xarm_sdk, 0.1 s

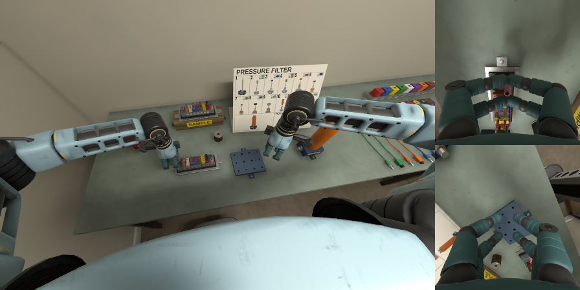R 349 -268 136, -1 0 -100, -82 58 0, 17, tips 19 -17 131, 19 16 131, -19 17 131, -19 -17 131. L 425 119 62, 0 0 -100, 100 -1 0, 0, tips 19 6 109, 19 -7 109, -19 -6 108, -19 7 108. Base. Head -11 58. Camera 121 -14 623, 51 -10 -85, -19 -98 0
right.set_servo_cartesian([349.2, -268.3, 136.0, 179.8, -0.3, -125.3])
right.set_gripper_position(128)
right.move_thumb(18.6, -16.5, 131.3)
right.move_index(18.6, 16.5, 131.3)
right.move_middle(-18.6, 16.6, 131.3)
right.move_ring(-18.6, -16.6, 131.3)
left.set_servo_cartesian([424.6, 119.5, 62.3, 180.0, 0.1, 89.2])
left.set_gripper_position(0)
left.move_thumb(18.6, 6.0, 108.7)
left.move_index(18.6, -7.1, 108.9)
left.move_middle(-18.6, -6.4, 108.5)
left.move_ring(-18.6, 6.6, 108.5)
base.move(0.0, 0.0, 0.0)
head.move(-10.9, 58.2)

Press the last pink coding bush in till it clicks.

right.set_servo_cartesian([349.1, -268.3, 135.9, 179.8, -0.3, -125.3])
right.set_gripper_position(127)
right.move_index(18.6, 16.4, 131.3)
right.move_middle(-18.6, 16.2, 131.5)
right.move_ring(-18.6, -16.2, 131.5)
left.set_servo_cartesian([424.6, 119.1, 57.9, 180.0, 0.1, 89.1])
left.set_gripper_position(4)
left.move_thumb(18.6, 4.6, 108.1)
left.move_index(18.6, -5.8, 107.9)
left.move_middle(-18.6, -4.6, 107.4)
left.move_ring(-18.6, 4.9, 107.5)
base.move(-0.2, -0.2, 0.0)
